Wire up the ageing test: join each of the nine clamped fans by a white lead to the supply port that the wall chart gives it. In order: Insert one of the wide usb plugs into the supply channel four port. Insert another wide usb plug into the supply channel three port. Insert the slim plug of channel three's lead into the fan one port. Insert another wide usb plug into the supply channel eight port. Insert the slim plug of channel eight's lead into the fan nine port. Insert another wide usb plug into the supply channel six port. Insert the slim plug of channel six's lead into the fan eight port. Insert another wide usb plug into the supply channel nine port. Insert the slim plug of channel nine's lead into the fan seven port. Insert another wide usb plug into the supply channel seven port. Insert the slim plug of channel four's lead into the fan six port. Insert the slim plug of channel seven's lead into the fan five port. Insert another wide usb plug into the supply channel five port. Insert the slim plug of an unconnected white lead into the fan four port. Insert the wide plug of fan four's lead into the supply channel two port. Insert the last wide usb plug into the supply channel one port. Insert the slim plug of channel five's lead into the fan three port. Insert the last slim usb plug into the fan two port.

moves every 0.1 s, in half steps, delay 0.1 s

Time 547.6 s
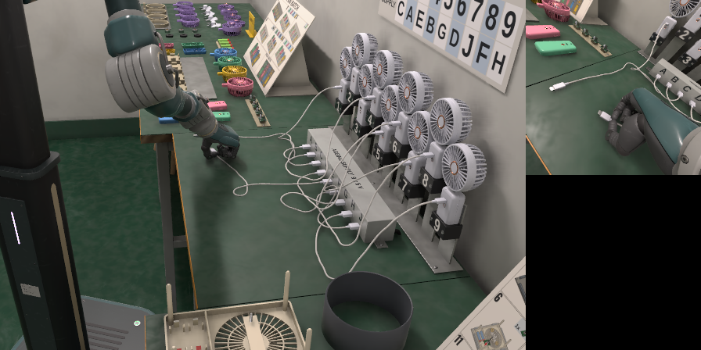C530 R475668559487597520583499556000t519537605i519552607m506543572r490540564l479539558e449580464

R498488502m500500497r500500497
R500480502i504480485m500500497r500500497l500500498
R498476502t502517490i504483488m500500497r500500497l500500498
R498474502t501513493i503487492m500500497l500500498
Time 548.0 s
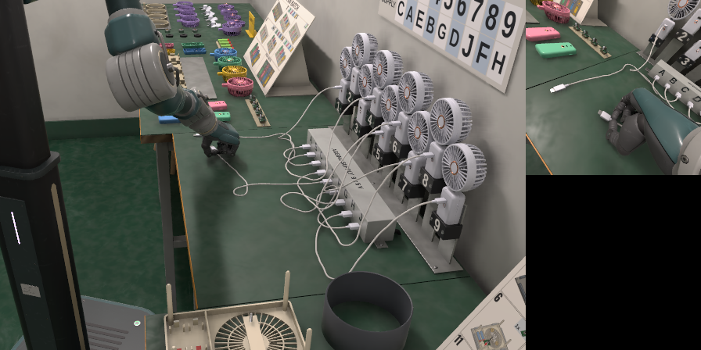C530 R475666559487597520583499556000t518538606i519552608m506543568r490540560l479540555e450579463

R498476502t501511494i503488493m500500497r500501497l500501498
R498486502m500500497l500501498
Rm500501498
Rt501512493r499501499l500501499
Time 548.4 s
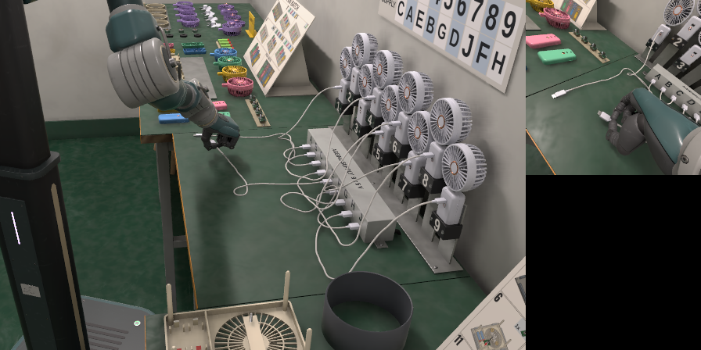C530 R475662559487597520583499556000t518538606i519552609m507543564r490541557l479541552e451576462

hold
R500498502
R500490502m500501500r500502499
R502480500500504502500e522484496
R518470502493518515500e548478506
